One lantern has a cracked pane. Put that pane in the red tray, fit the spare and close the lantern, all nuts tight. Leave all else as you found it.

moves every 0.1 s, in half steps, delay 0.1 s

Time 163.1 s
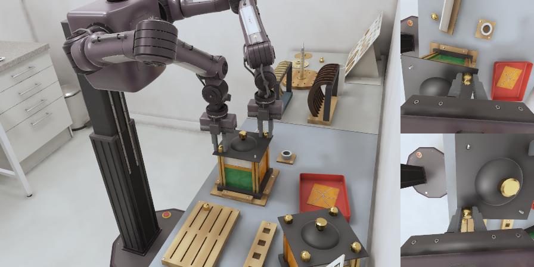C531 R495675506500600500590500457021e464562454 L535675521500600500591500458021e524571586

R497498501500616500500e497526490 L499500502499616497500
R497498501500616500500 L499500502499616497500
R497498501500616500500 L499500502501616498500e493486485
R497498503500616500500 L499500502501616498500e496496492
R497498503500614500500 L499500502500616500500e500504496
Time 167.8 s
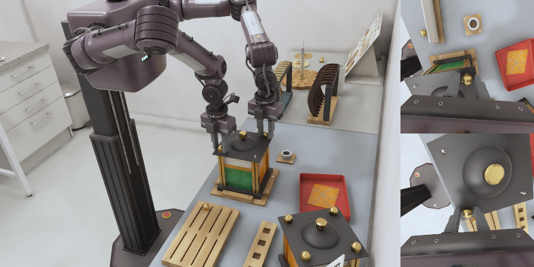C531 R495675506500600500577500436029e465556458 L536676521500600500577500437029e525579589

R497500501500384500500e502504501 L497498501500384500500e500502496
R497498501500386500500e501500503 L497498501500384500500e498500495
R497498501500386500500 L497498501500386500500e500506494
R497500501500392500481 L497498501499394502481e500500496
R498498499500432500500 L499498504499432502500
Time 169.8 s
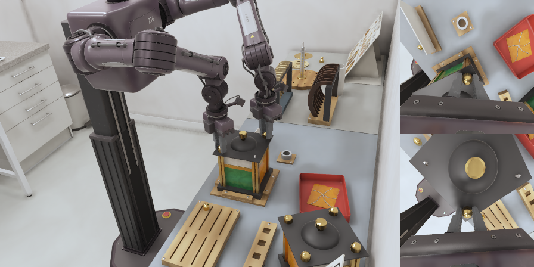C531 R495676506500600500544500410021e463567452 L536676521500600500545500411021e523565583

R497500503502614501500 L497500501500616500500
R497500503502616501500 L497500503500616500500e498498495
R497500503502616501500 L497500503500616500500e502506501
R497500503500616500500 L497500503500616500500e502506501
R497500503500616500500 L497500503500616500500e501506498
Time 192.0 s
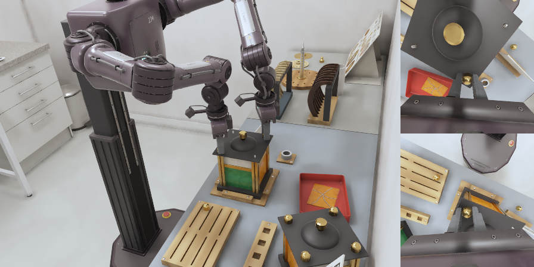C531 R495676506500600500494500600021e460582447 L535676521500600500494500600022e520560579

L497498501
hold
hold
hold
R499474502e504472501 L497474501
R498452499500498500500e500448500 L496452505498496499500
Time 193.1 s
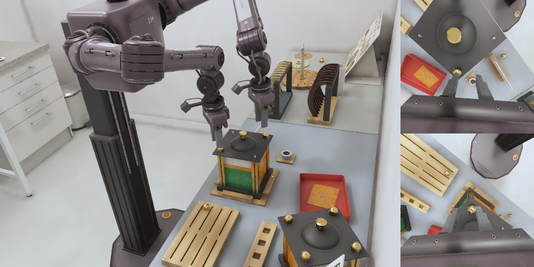C531 R492666501501600500465500594036e456568444 L532666529500600500463500593036e522554591

R471504453500412500500e456492469 L465504583502410501500
R469504452500412500500e456498470 L463504582500410500500
R469504452498414499500 L463506580500410500500
R470508455498414499500 L467512575500410500500
R473518458498412499500 L470524570500408500500e495544571
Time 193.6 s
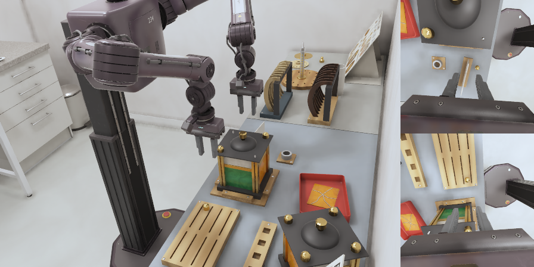C531 R484668487500600500407500537036e443565436 L522668551500600500406500533036e523559615

R478532466500412500500e476520485 L474544557500408500500e496558552
R482548474499414502500e484540485 L481566544502410501500e501560532
R488568481498414499500e492560488 L488586526500416500500e503576516
R492582486498414499500e505560498 L494598511500420500500e503580503
R494592493500416500500 L498602506500424500500
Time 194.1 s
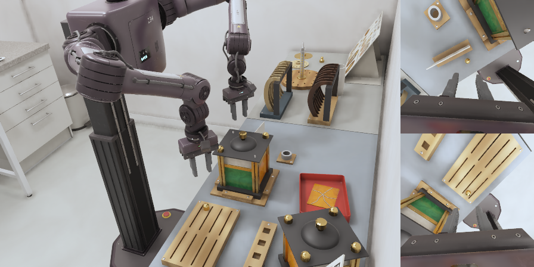C531 R479677479500600500407500463036e436573431 L516680565500600500410500456036e522575628

R497592501501422498500e520552510 L497598501500430500500
R499574504501438498500e514548507 L497580501500446500500
R497550501500458500500e506544507 L497554501498462499500
R497524501498478499500e501526503 L497524501499480497500
L498506499
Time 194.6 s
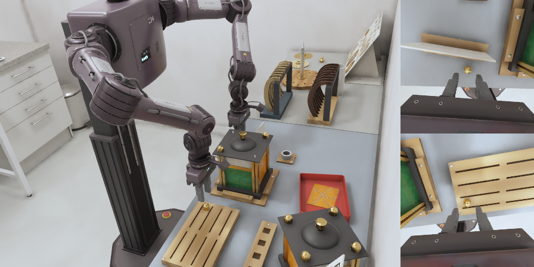C531 R479700477499600500452500412036e440586433 L516706566499600500454500411036e522591625

hold
hold
L499498502
hold
L499498502
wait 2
R498524499 L497522501
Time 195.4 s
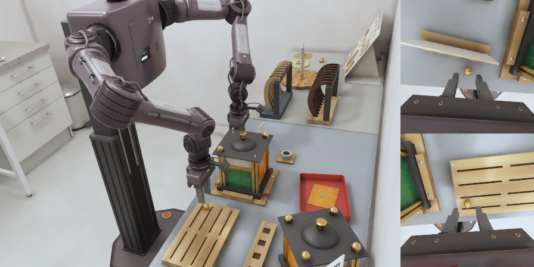C531 R479702478500600500457500410036e440587433 L516708566500600500458500409036e522592624

R498546499 L496546500499500502500
R497550501 L496550500
R499542502501498498500 L498542499
R497524501 L497524501
hold
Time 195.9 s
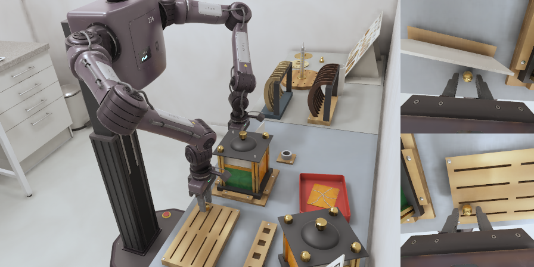C531 R479712478500600500458500409036e442593435 L516718566499600500458500409036e522598621

hold
R500498500500502500464 L500498500501500498464
R500498500 L500498500
L500498500500500500500
hold
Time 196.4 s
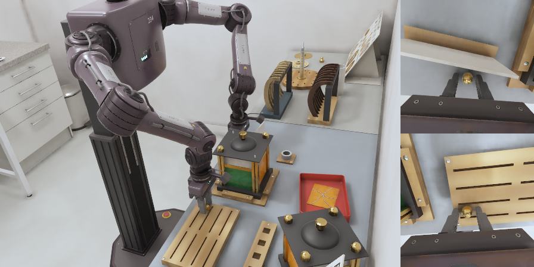C531 R479713478500600500457500410036e442594435 L515719566500600500458500409031e522598621

hold
hold
hold
hold
R497472501500498500500 L497470501500498500500
R497442501500492500500 L497438501500492500500
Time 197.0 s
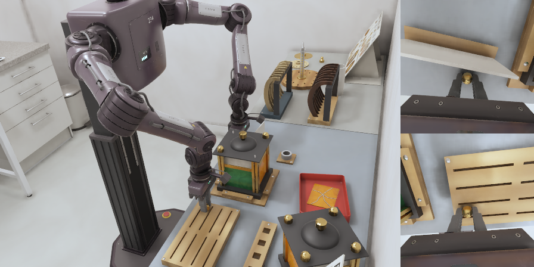C531 R479713478500600500458500409021e442594435 L515718566499600500459500409021e522598621

R497416501500464500500 L497412501500466500500e501458530
R497400501500434500500 L497396501500440500500e498456533
R497392501500420500500 L500386500500426500500e495458537
R497392501499416502500e478446490 L499386502502420501500e495460530
R502394501499412502500 L497386501502418501500e495460524
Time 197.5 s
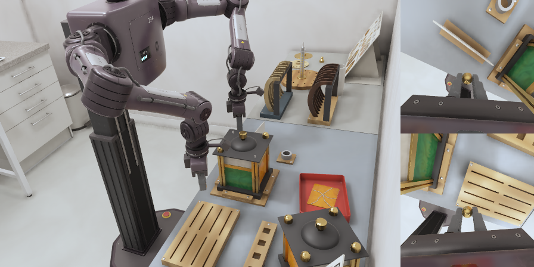C531 R479687478501600501508501400021e438579431 L516691566500600499505499400021e521587630

R509400504499410502500 L497390497501416503500e498454512
R526418510500408500500e505468504 L494404483499412502500e505438487
R545440517500408500500e535462522 L490422469500406500500e511428464
R564466522499408502500 L488448453502404501500e517446442
R584484527498408499500 L484474441501404503500e519464426
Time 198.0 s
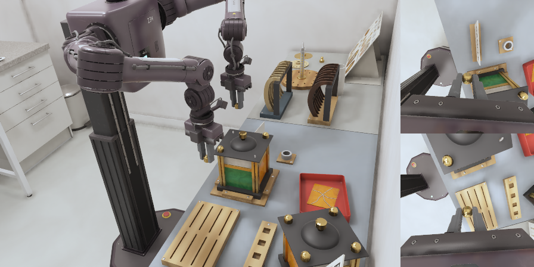C531 R485666480500600501577500436021e437566432 L515667562501600499573499431021e521572631

R592496533501408498500 L483492432499404502500e518480419
R594498533501408498500 L480498428500402500500e513482413
R592498533501410498500 L476498427500404500500e510490416
R588498533501414498500 L477498430498408499500e507508426
R571498527498430499500 L481500444498426499500e503508441
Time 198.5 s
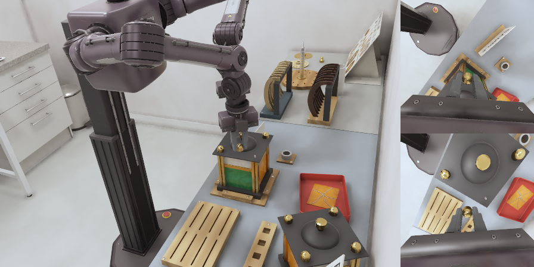C531 R510664488499600500598501519021e458560448 L511663543500600500598500517021e525566609

R549498518498450499500e538490553 L487500461500448500500e498492454
R524498511501474498500e519492529 L493500480500472500500e497488475
R505498504501492498500 L496498494498490499500
hold
L497498501
